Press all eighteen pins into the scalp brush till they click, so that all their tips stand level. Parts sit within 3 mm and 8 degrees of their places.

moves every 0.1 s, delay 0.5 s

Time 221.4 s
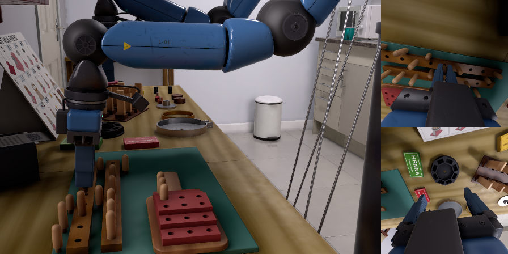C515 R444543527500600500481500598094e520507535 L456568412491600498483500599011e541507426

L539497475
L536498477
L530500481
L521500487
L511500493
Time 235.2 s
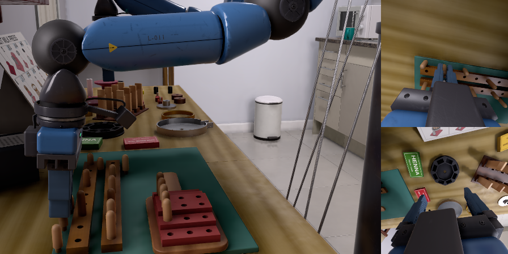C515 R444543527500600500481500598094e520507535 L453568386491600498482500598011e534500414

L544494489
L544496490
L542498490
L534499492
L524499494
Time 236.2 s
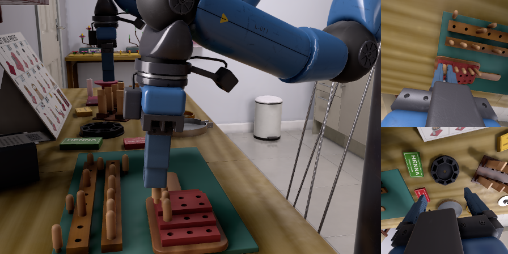C515 R444542527500600500481500598094e520507535 L491556377491600498482500598011e564517418

L500512500
L500523499
L500524499
L500519500
L500514501
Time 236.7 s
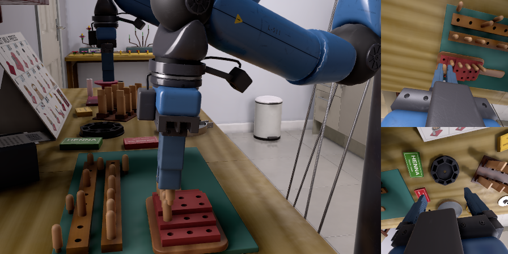C515 R444543527500600500481500598094e520507535 L493556377492600498482500598011e564517418

L500511501
L501511500
L501514500
L500513500
L500508500
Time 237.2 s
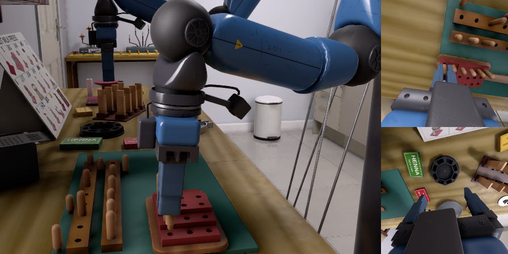C515 R444543527500600500481500598094e520507535 L493567377492600498482500598011e566517419

L500502500
L500497500
L500496500
hold
hold
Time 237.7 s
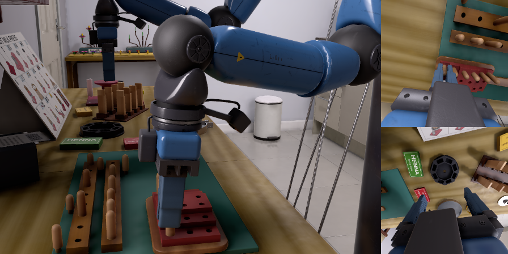C515 R445542527500600500481500598094e520507535 L493569377491600498482501598011e566517419

hold
hold
L500499500
hold
L500501500
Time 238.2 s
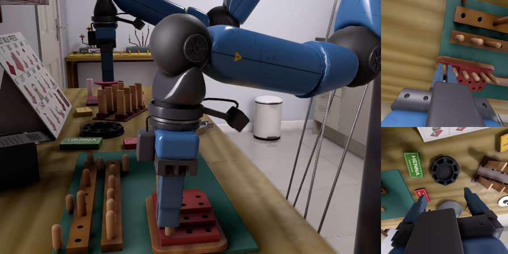C515 R444543527500600500481500598094e520507535 L492569377492600498482500598011e566518419

L500503500500500500510
L501502500500500500505
hold
hold
hold
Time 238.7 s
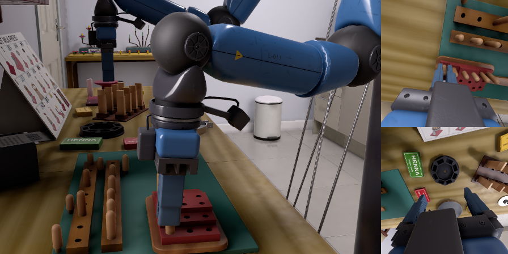C515 R444543527500600500481500598094e520507535 L493569377492600498482500598011e566518419

hold
L500498500
L500488500
L498478500
L489476501
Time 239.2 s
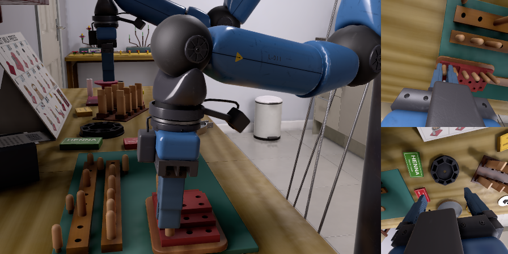C515 R444543527500600500481500598094e520507535 L493569376491600498482500598018e566518419

L478479502500500500506
L467490502
L461503502
L466508502
L476508502
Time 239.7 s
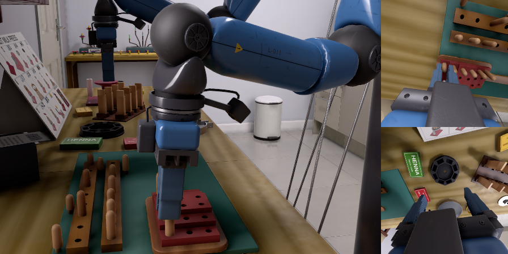C515 R444543527500600500481500598094e520507535 L492563376491600498482500598016e563517418

L488505501
hold
hold
hold
L501512500
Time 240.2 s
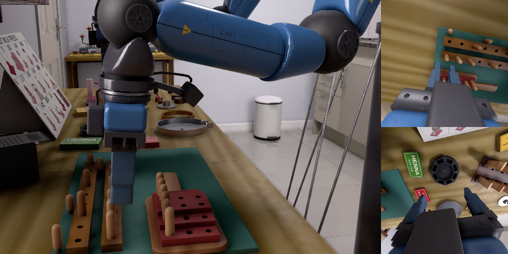C515 R444543527500600500481500598094e520507535 L474562378492600498482500598022e550510414

L501523500
L501520500
L500511500
L500505500
hold
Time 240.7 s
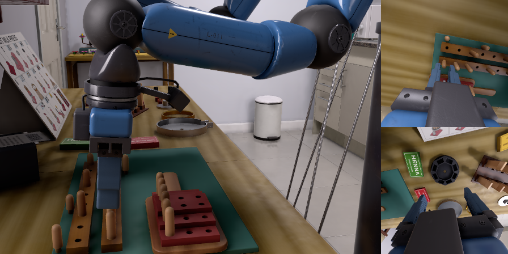C515 R444542527500600500481500598094e520507535 L472563378491600498482500598022e549510414

hold
L500500500500500500478
hold
hold
hold
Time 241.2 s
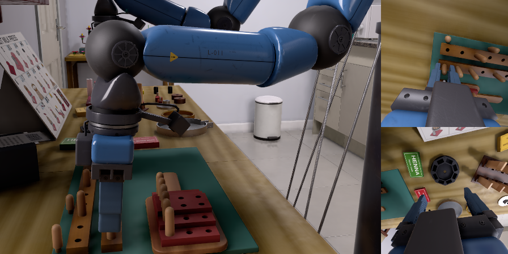C515 R444543527500600500481500598094e520507535 L473571378491600498482500598022e549510414

hold
hold
L501497500
L501489500
L503480500
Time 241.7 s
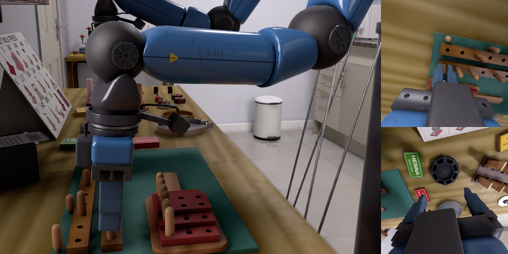C515 R444543527500600500481500598094e520507535 L473571378492600498482500598011e549510414

L511473500
L520470501
L529473500
L536480500
L540489500
L540496500
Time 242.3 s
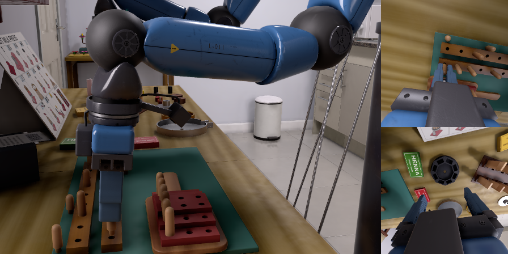C515 R444543527500600500481500598094e520507535 L474565378491600498482500598011e551511414

L531503500
L521507500
L510505500
hold
L500500500
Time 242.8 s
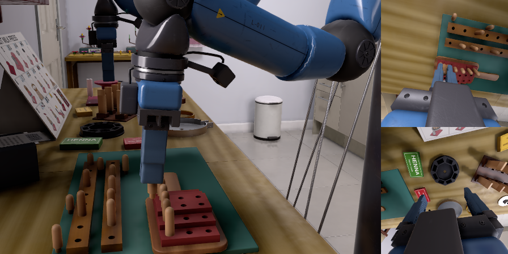C515 R444543527500600500481500598094e520507535 L492554378491600498482500598011e565517419

hold
L500502500
L500513500
L500524500
L500524499
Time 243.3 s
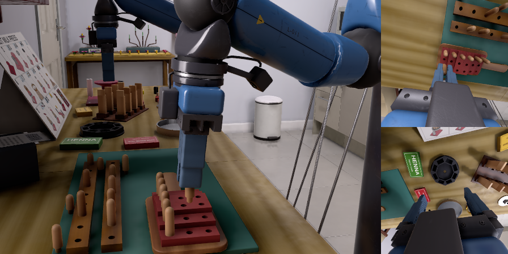C515 R444543527500600500481500598094e520507535 L500556378492600498482500598011e569519421

L500519500
L500514500
L501511500
L501511500
L500514500
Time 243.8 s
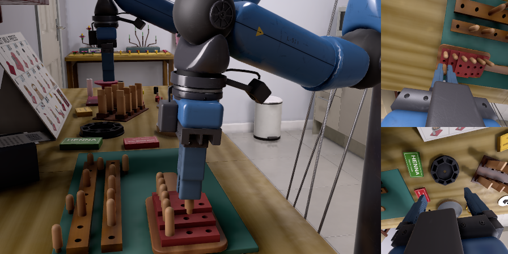C515 R444543527500600500481500598094e520507535 L499563378492600498482500598011e571519421

L500512500
L500508500
L500503500
L500498500
L500497500
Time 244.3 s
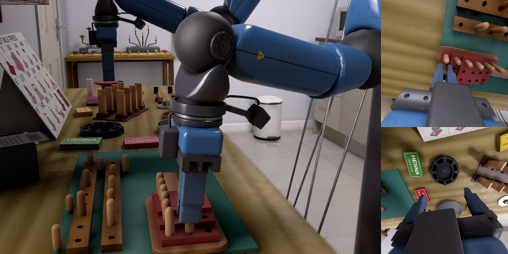C515 R444542527500600500481500598094e520507535 L499569378491600498482500598011e571519422

hold
L500497500
hold
hold
hold
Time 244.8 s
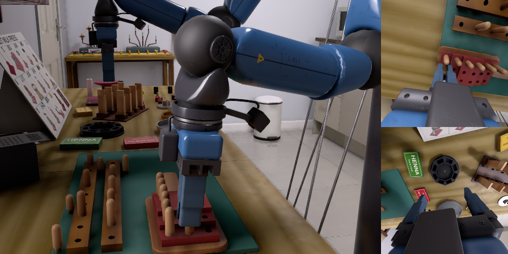C515 R444543527500600500481500598094e520508535 L499570378492600498482500598011e571519422

L500500500
L500502500500500500510
L501501500500500500505
hold
hold
